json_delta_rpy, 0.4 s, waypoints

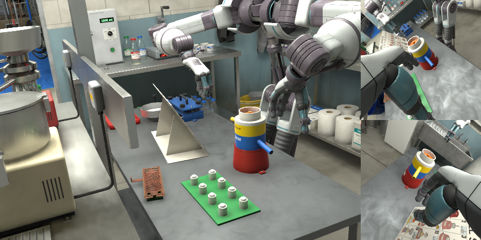R 410 54 254, -2 3 -100, -4 100 3, 19, tips 21 38 153, 33 78 154, 9 78 154. L 425 682 305, 1 0 -100, 17 99 0, 119, tips 21 22 147, 30 -137 149, 5 -138 150. Base. Camera 1121 1533 716, -35 -88 -34, -91 40 -9

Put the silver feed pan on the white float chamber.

{"right": {"position": {"x": 25.6, "y": -145.3, "z": -19.0}, "rotation": {"roll": -0.6, "pitch": -0.3, "yaw": 13.1}, "thumb": {"thumb_x": 0.2, "thumb_y": 0.1, "thumb_z": 0.0}, "index": {"index_x": 0.0, "index_y": -0.1, "index_z": 0.0}, "middle": {"middle_x": 0.0, "middle_y": -0.1, "middle_z": 0.0}}, "left": {"position": {"x": -0.4, "y": -0.1, "z": -0.7}, "rotation": {"roll": 0.1, "pitch": 0.1, "yaw": 0.0}, "thumb": {"thumb_x": 0.0, "thumb_y": 0.2, "thumb_z": 0.4}, "index": {"index_x": 0.1, "index_y": 0.0, "index_z": 0.0}, "middle": {"middle_x": 0.1, "middle_y": 0.0, "middle_z": -0.1}}}
